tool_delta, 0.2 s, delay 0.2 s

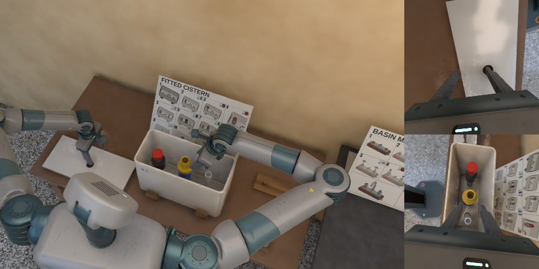R 35 1352 712, -32 93 18, 42 -3 91, 54. L -403 1609 870, 0 100 0, -36 0 -93, 85. Base. Camera 1643, 3 85 52, 100 -4 0

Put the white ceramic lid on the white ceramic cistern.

R403524429500500473507 L500500514500500500471 B500500500
